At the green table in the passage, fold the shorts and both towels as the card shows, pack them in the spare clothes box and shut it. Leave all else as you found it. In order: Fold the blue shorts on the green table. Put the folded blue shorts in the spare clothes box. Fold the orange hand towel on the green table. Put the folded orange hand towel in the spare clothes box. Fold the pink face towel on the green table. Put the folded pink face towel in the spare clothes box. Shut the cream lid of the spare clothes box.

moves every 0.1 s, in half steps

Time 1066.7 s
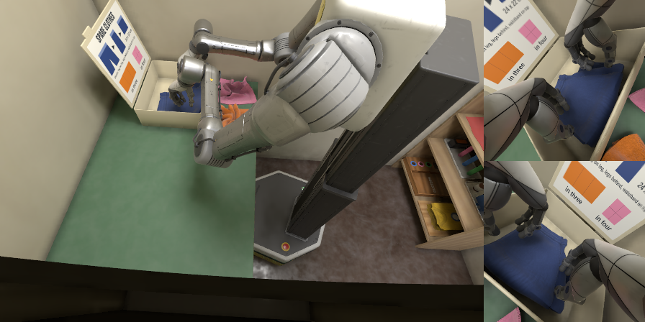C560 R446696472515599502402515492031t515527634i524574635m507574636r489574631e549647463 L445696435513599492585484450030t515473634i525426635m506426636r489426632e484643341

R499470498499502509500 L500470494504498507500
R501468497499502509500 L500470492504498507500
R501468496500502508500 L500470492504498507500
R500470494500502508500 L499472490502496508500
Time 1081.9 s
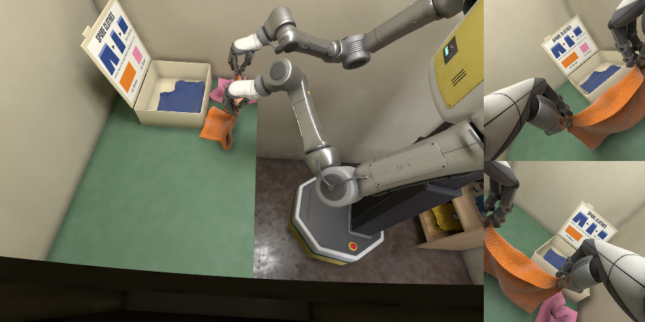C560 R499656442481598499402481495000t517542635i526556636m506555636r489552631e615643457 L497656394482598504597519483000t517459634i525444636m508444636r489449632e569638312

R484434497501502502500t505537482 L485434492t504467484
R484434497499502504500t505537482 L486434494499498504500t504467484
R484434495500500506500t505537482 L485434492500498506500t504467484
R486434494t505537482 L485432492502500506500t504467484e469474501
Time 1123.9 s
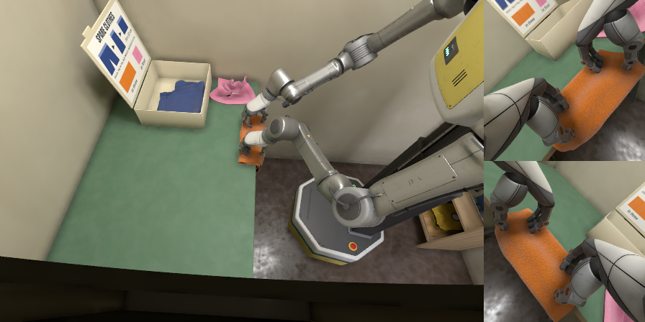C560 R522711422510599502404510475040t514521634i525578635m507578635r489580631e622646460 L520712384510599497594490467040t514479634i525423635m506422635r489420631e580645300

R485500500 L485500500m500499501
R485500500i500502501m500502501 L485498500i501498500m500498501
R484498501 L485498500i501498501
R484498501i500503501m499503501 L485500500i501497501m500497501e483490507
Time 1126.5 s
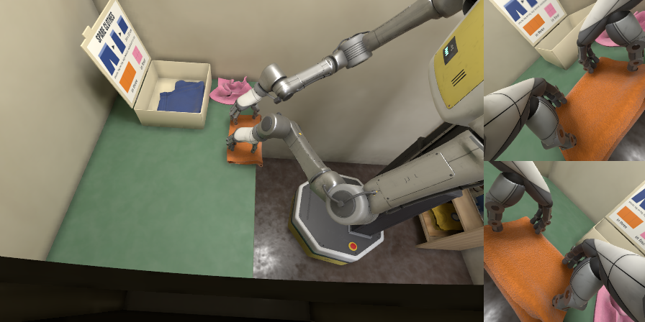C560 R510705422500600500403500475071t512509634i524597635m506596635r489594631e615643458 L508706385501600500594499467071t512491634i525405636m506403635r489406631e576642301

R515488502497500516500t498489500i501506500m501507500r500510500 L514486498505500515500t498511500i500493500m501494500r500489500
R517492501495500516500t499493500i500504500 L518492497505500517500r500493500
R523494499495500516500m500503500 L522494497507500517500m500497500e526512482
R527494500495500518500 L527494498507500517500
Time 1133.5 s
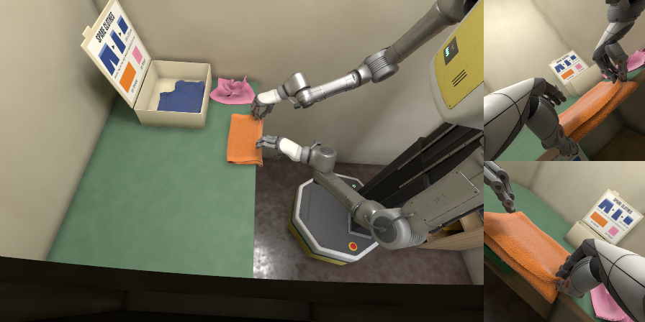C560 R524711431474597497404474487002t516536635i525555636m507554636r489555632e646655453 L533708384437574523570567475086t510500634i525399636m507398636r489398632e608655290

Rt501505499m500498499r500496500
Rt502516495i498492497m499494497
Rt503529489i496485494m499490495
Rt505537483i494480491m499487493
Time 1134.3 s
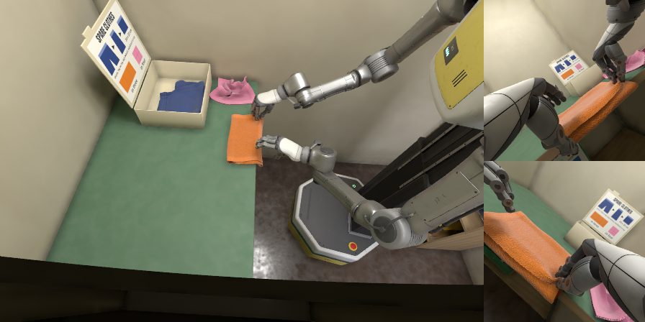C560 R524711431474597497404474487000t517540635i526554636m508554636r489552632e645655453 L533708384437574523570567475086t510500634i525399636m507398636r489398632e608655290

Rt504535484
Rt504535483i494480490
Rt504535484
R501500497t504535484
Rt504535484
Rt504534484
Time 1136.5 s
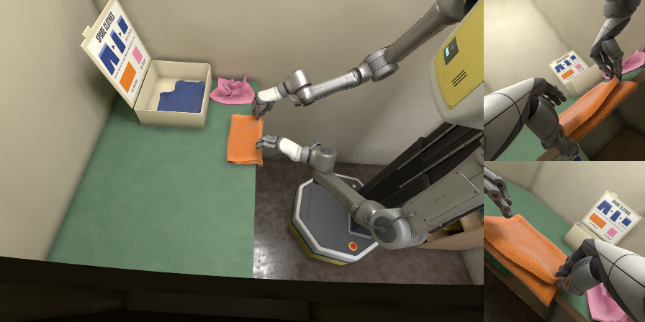C560 R524708431474597497404474487000t517541635i526555636m509554637r489552632e646655454 L533708384437574523570567475086t510500634i525399636m507398636r489398632e608655290

R506488500501500496500t504534484
R506488500t504534484
R506488500501500496500t504534484
R508488500t504534484
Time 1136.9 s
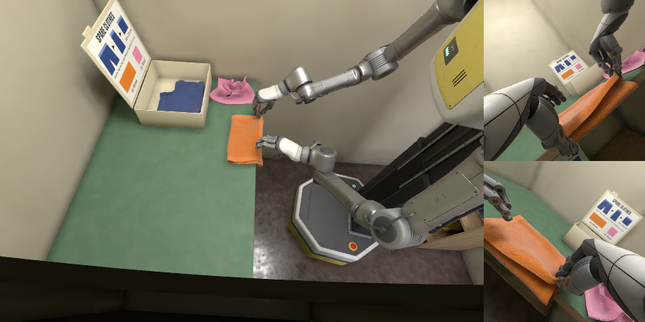C560 R525706432477597497404477487000t517541635i526555636m509554637r489552632e646654456 L533708384437574523570567475086t510500634i525399636m507398636r489398632e608655290

R506488498501500496500t504534484
R506492500t504534484
R504494501t504534484
R504496499t504534484
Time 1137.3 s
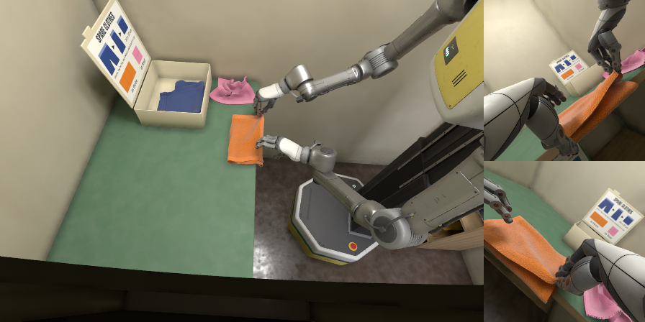C560 R526704432479598498403479487000t517541635i526555636m509555637r489552632e646654457 L533708384437574523570567475086t510500634i525399636m507398636r489398632e608655290

Rt504534484
Rt504534484
Rt504534484
R502502499t504534484
R504506499t504533484
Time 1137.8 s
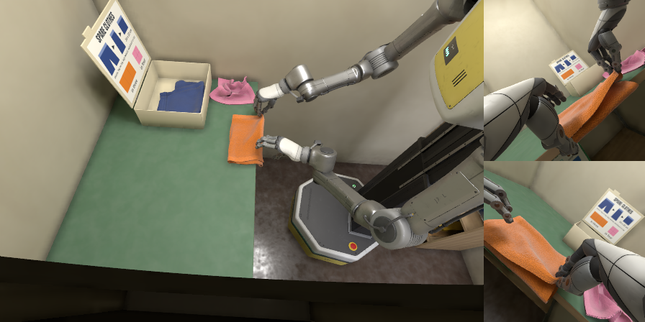C560 R526704431479598498403479487000t517541635i526555636m509555637r489552632e646654457 L533708384437574523570567475086t510500634i525399636m507398636r489398632e608655290

R508510498t504533484
R507510496t504534484
R507510496t504534484
R505508496t504534484
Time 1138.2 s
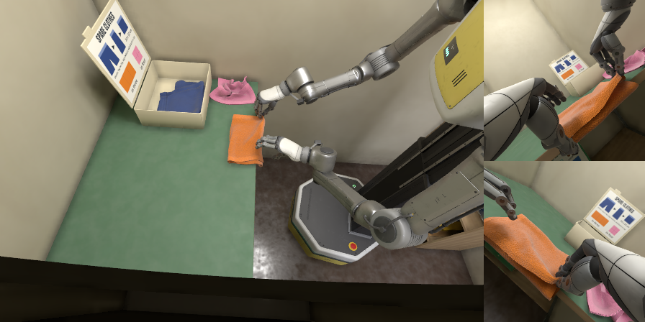C560 R528707431479598498403479487000t517541635i526555636m509555637r489552632e647654456 L533708384437574523570567475086t510500634i525399636m507398636r489398632e608655290

R504504499t504533484
Rt504533484
Rt504534484
Rt504534484
Rt504533485i494480491
Rt501517493i498494498m498500498r500511502
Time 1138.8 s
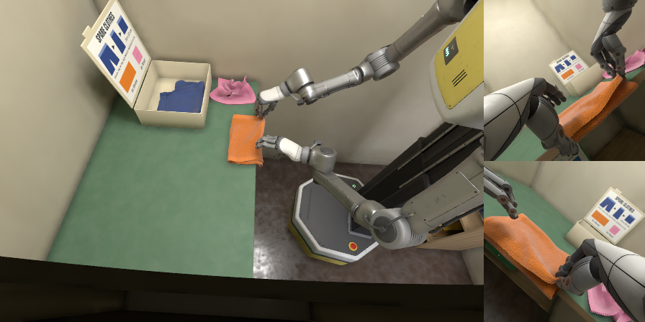C560 R528707431479598498403479487000t517541635i526555636m509555637r489552632e647655455 L533708384437574523570567475086t510500634i525399636m507398636r489398632e608655290

Rt496484501i501523503m499526501r499531503
Rt494463500i501546501m499540500r500542501
Rt493458499i499545498m499540499r500539498
Ri498526497m498522498
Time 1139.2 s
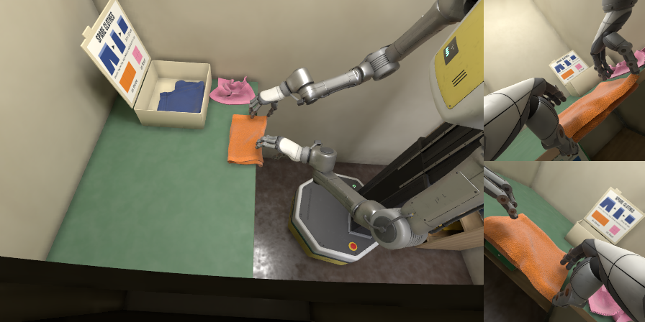C560 R528707431479598498403479487074t511507635i526598637m508595637r489596633e647655455 L533708384437574523570567475086t510500634i525399636m507398636r489398632e608655290

Rt498488498i498509497m498512497
Rm499505499r500503499
hold
hold
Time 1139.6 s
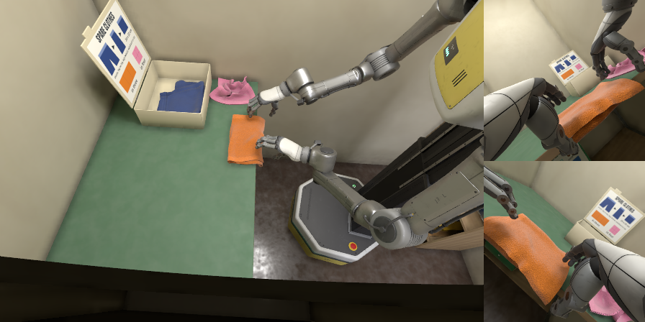C560 R528707431479598498403479487086t510500634i525602635m506602635r488602631e647655455 L533708384437574523570567475086t510500634i525399636m507398636r489398632e608655290

hold
hold
hold
R508494498499498503500
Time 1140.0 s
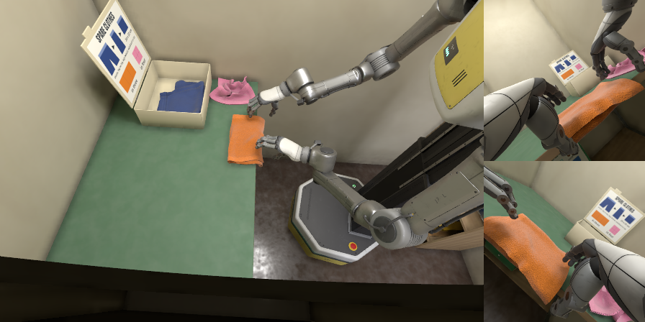C560 R528707431479598497403479487086t510500634i525602635m506602635r488602631e647655455 L533708384437574523570567475086t510500634i525399636m507398636r489398632e608655290

R514488498500498506500
R516488497499498509500
R516488497499498511500
R517492495499498511500
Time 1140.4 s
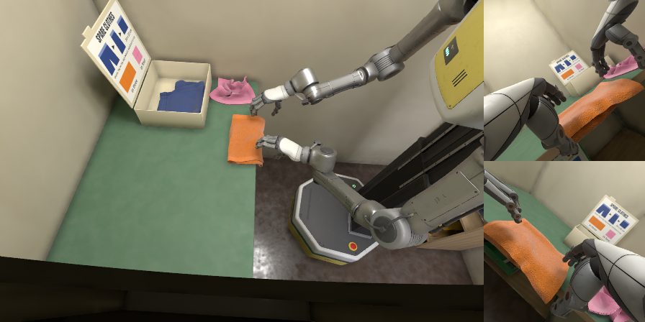C560 R531705430473596496405473486086t510500634i525602635m506602635r488602631e652655455 L533708384437574523570567475086t510500634i525399636m507398636r489398632e608655290

R517494493498496513500
R517498493497496516500
R514498491497496516500
R513498490497496516500
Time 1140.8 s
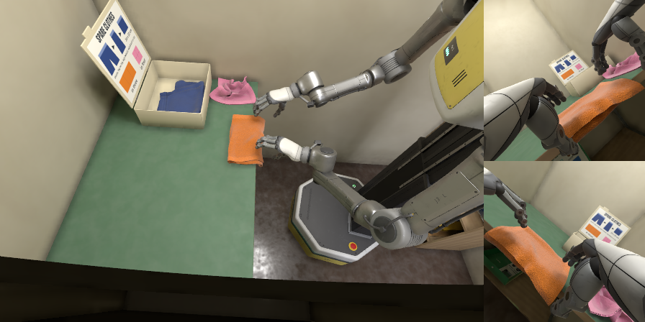C560 R533704428462592493409462484086t510500634i525602635m506602635r488602631e659656453 L533708384437574523570567475086t510500634i525399636m507398636r489398632e608655290

R513498488497496518500
R513500488497496518500
R511502488497496516500
R507504489497496516500
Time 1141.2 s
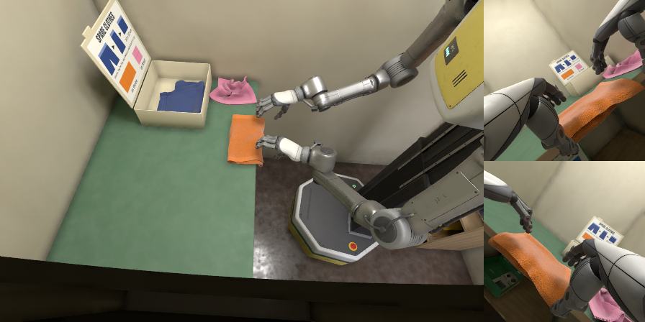C560 R535704426451587490415450482086t510500634i525602635m506602635r488602631e664657449 L533708384437574523570567475086t510500634i525399636m507398636r489398632e608655290

R507504489497496516500
R507506489497498516500
R505506490497498516500
R505508490497496516500
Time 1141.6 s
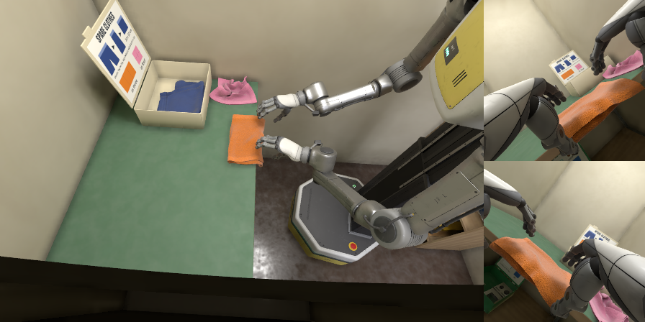C560 R536705424442580486422440481086t510500634i525602635m506602635r488602631e667658443 L533708384437574523570567475086t510500634i525399636m507398636r489398632e608655290

R505510490496496514500
R505508490497498511500
R504506492499498511500
R503504495
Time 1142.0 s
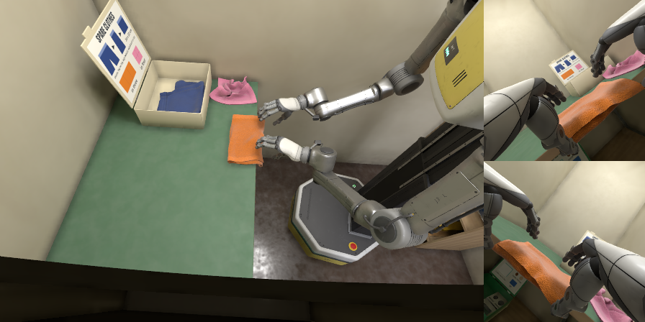C560 R536707422436575484427434481086t510500634i525602635m506602635r488602631e667659440 L533708384437574523570567475086t510500634i525399636m507398636r489398632e608655290

R501500497499500503500
hold
hold
R502508499499502503500 L501506497501502504500
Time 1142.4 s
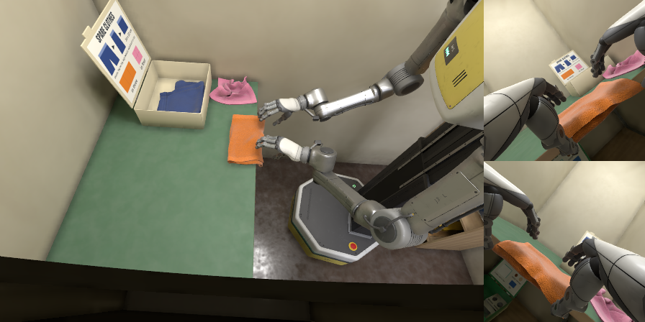C560 R536707422435574483428433482086t510500634i525602635m506602635r488602631e667659439 L533708384437574523570567475086t510500634i525399636m507398636r489398632e608655290

R502518499498502507500 L503516495502502508500
R500522500499502511500 L502520493503502510500
R500522500499502511500 L500520494504504511500
R500522500497504511500 L501522496505504511500
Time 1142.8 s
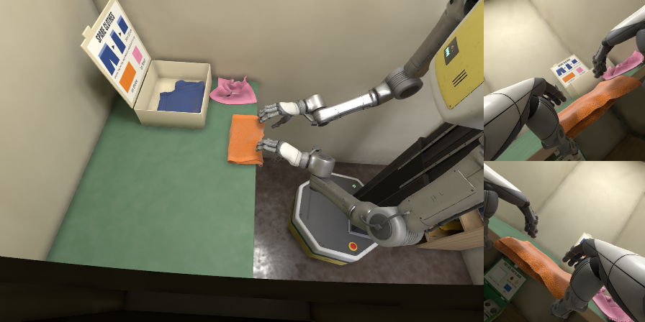C560 R536712422429569483433427484086t510500634i525602635m506602635r488602631e665659435 L533712382432568526564573476086t510500634i525399636m507398636r489398632e605654291

R497522499497504511500 L501522496505504511500
R497522499498504513500 L501520497504504513500
R497520499498504513500 L497516499504504513500
R494516500496504514500 L497514499506504513500
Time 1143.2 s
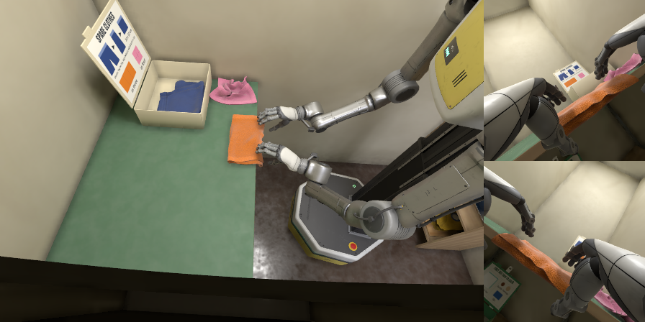C560 R534717421422561484441421488086t510500634i525602635m506602635r488602631e660660430 L532716382426560531556580477086t510500634i525399636m507398636r489398632e602654295

R493512498498504513500 L497512499505504511500
R494508500499504509500 L496508501502502508500
R489504499 L492504502
R485502498 L487502504
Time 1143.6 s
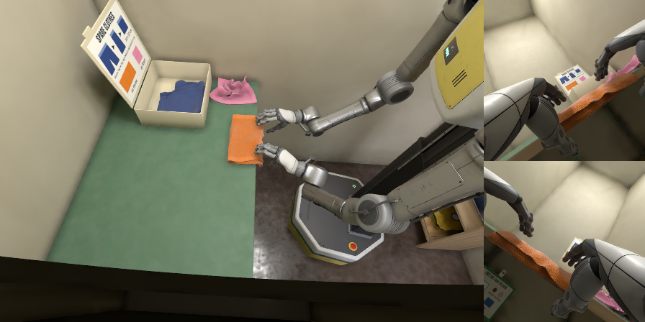C560 R532719421418556485445417490086t510500634i525602635m506602635r488602631e654659428 L530718382424556533551583478086t510500634i525399636m507398636r489398632e600654299

R482502497 L483500507
R480502496 L480502508
R477500495 L478502511
R475500495 L476500512
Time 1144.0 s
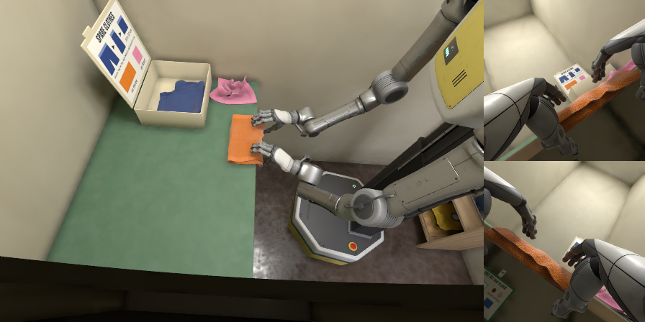C560 R527719420419556485445417490086t510500634i525602635m506602635r488602631e648659427 L525719385424556533551583478086t510500634i525399636m507398636r489398632e597653302

R477500495 L476498512
R477498495 L478498511
R482498495 L480498510
R489498497 L489498505
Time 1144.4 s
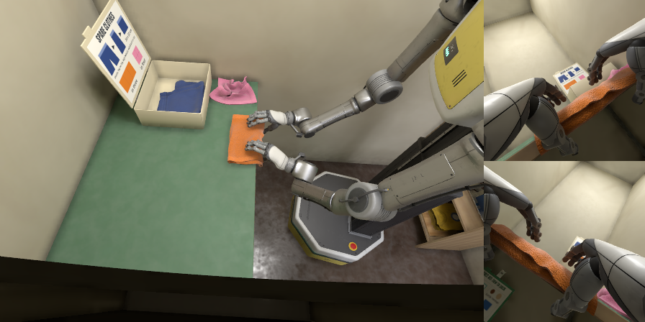C560 R522719419419556485445417490086t510500634i525602635m506602635r488602631e642658427 L520719387424556533551583478086t510500634i525399636m507398636r489398632e594653307

hold
hold
hold
R504492501t501505500i500495500m500497500r500497500 L504496499t500499500i500503500m500503500r500503500
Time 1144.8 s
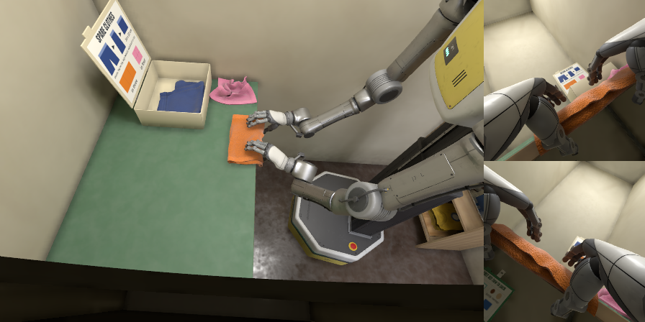C560 R522719419419556485445417490086t510500634i525602635m506602635r488602631e642658426 L520719387424556533552583478086t510500634i525399636m507398636r489398632e594653307

R507490502t501506500i500494500m500495500r500495500 L506494498t500497500i500504500m500505500r500504500
R509492501t501506500i500494500r500495500 L508494498i500504500r500504500
R509494501t501506500i500494500m500495500r500495500 L508494498t500497500i500504500m500505500r500505500
R506494500t501506501i500494501m500495500r500495500 L508494498t500498500i500504500m500505500r500505500
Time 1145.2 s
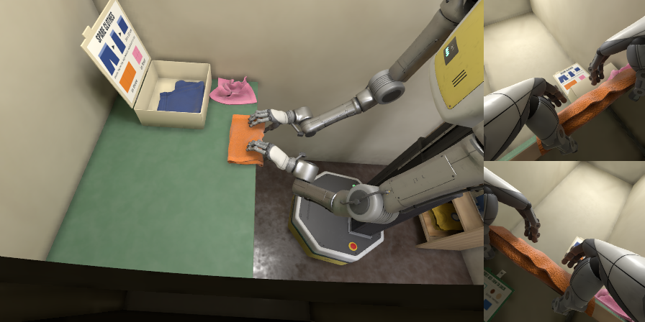C560 R523718420419556485445417490071t512508634i525594635m506596635r489596631e645658427 L522718386424556533552583478077t511497634i524404636m507404636r489403631e594653305

R506494500i500494501m500495500r500495500 L508496498t500498500i500504500m500505500r500505500
R506494500t501505500i500495500m500495500r500495500 L508496498t500498500i500504500m500505500r500505500
R509496501m500495500r500495500 L508494500t500498500i500504500m500505500r500505500
R509494501i500496500m500495500r500495500 L508494500t500498500i500504500m500505500r500505500
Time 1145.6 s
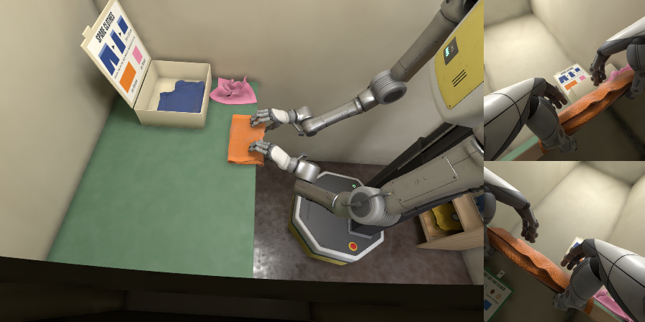C560 R524717420419556485445417490059t512513634i525588635m506590636r489590631e647659427 L523717386424556533552583478069t511495634i524409636m507410636r489410631e595653304

R511494501t501504500i500495500m500495500r500495500 L510494497t500498500i500504500m500505500r500505500
R510496499t501504500i500495500m500495500r500495500 L510496497t500498500i500504500m500505500r500505500
R510496499i500495500m500495500r500495500 L510496497t500497500i500505500m500505500r500505500
R511494501t501504500i500495500m500495500r500495500 L510496497i500505500m500505500r500505500
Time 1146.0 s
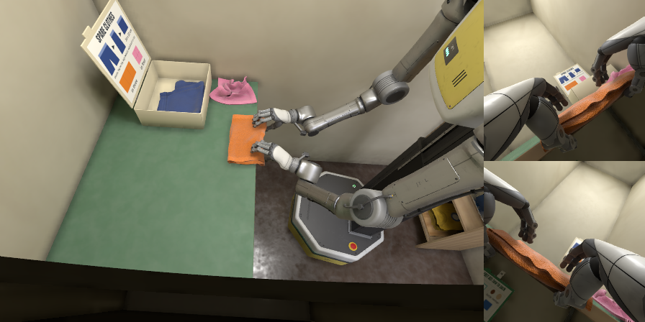C560 R526716420419556485445417490050t513517634i525582636m506584636r489584631e649659427 L525716385424556533552583478061t512492634i524414636m506416636r489416631e596653302

R509494501i500495500m500495500r500495500 L510496497t501497500i500505500m500506500r500505500
R507496502t501504501i500494500m500495500r500495500 L508496500t501497500i500505500m500506500r500505500
R507496502t501504500i500494500m500495500r500495500 L506494498t501496500i500505500m500506500r500505500
R506496500t501504500i500494500m500495500r500495500 L506494498t501496500i500505500m500506500r500505500
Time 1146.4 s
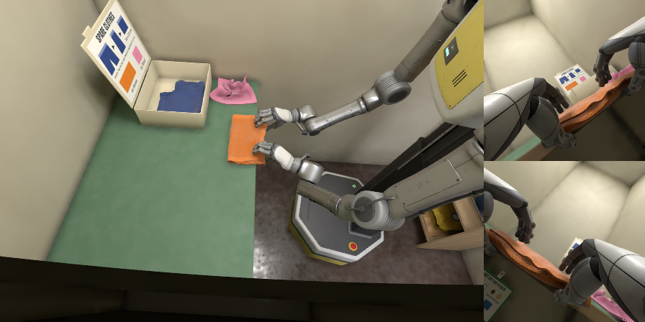C560 R527716420419556485445417490038t514522634i525575636m506578636r489577631e651659427 L526716385424556533552583478050t512489634i524420636m506423636r489422631e597653301

R504494501t501505500i500494500m500495500r500495500 Lt501495500i500506500m500506500r500505500
Ri500494500m500495500r500495500 L504496499t501495500i500506500m500506500r500505500
R505496503t501504500i500494500m500494500r500495500 L503496497t501494500i500506500m500506500r500505500
Rt501505500i500494500m500495500r500495500 L503496497t501494500i500506500m500506500r500505500
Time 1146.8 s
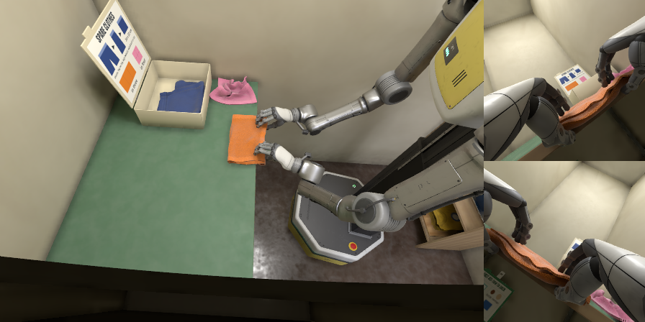C560 R528715420419556485445417490027t515526634i525568636m506571636r489571631e652659427 L526715384424556533552583478037t513482634i524428636m506431636r489428632e597653300

R504496501t501505500i500494500m500494500r500495500 L504496499t501494500i500506500m500506500r500505500
R504498501t501504500i500494500m500494500r500495500 L504498499t501493500i500506500m500506500r500506500
Rt501505500i500494500m500494500r500495500 L503500497t501493500i500506500m500506500r500506500
Rt501505500i500493500m500494500r500495500 L503500497t501493500i500506500m500506500r500506500
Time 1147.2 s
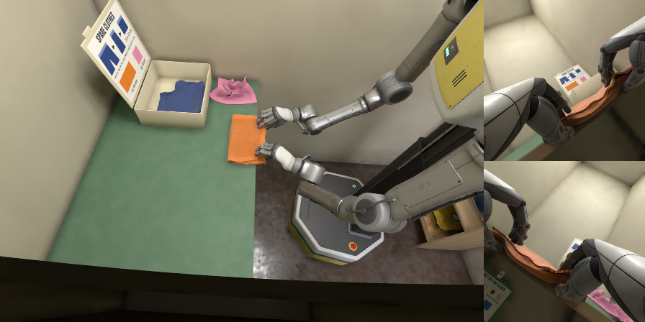C560 R528715421419556485445417490015t515532634i525561636m506564636r489565631e653659427 L527715384424556533552583478022t514475634i524435636m506438636r489435632e597653299

R503498501t501505500i500493499m500494499r500495500 Lt501494500i500506500m500506500r500506500
R503500501t501505500i500492499m500494499r500495500 L501500497t501494500i500506500m500507499r500506500
R501502502t501506500i499492498m500494499r500495500 Lt501493500i500506500m500507499r500506500
Rt501507500i499492498m500494500r500494500 L499500498t501493500i500507500m500508499r500506500
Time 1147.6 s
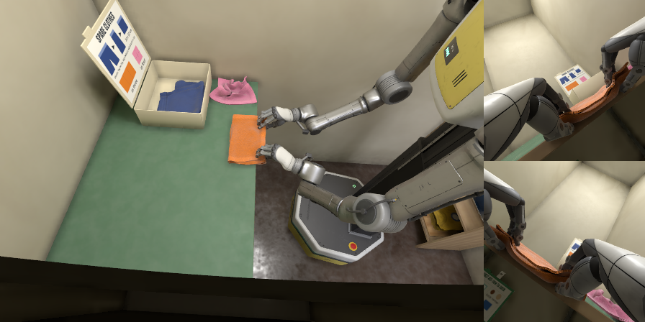C560 R528715421419556485445417490010t515532635i526557637m506560636r489560632e652659428 L527715384424556533551583478011t515469635i525442636m507442637r489442632e597653299

R499502503t501503499i499497499m500493499r500494500 L497502499t501493500i500507499r500506499
Rm500493499r500494499 L497502497t501492499i500507498m500504498r500506499
R499504503t502514497i498493498m500496498r500494499 L497504497t501488498i499507498m499507497
Rt503527492i496486495m500493496 Lt503476492i497513495m499511495
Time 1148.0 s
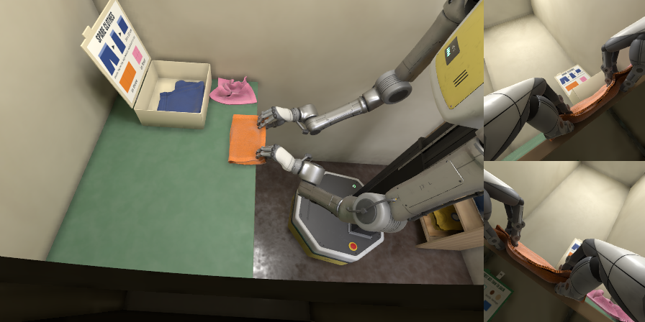C560 R528715421418556485445417490009t515532635i526557637m507558637r489556632e652659428 L527716384424556533551583478007t516467635i526445636m507443638r489446632e597653299

R499504503t505538486i495480491m499490494 Lt504465486i495519492m498515493
Rt505539483i494478490m499488493r500493497 Lt505463484i494521490m498516492
Rt505537484r500492496 Lt504464485
Rt504536484 Lt504465484
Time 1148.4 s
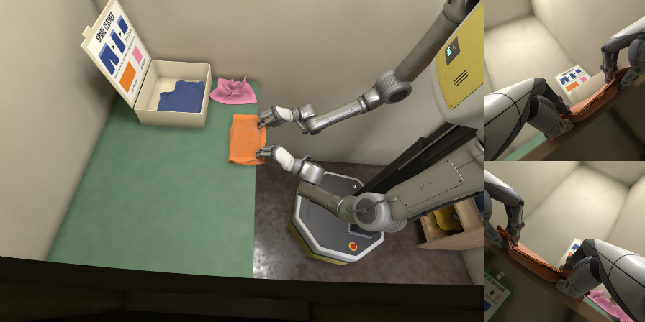C560 R528715421418556485445417490004t516537635i525557636m506558636r488554632e652659428 L526715384424556533551583478003t516464635i525445636m507444637r489446632e597653299

Rt504535484 Lt504465485
Rt504535484r501494497 Lt504465485
Rt504535484i494478490 Lt504465485
Rt504535484 Lt504465485
Rt504535484r500495498 Lt504465485
Rt504535484 Lt504465485
R498496501501500496500t504535484 L497494499499502496500t504465485
R496480501502500493500t504535484 L494480500498502492500t504465485
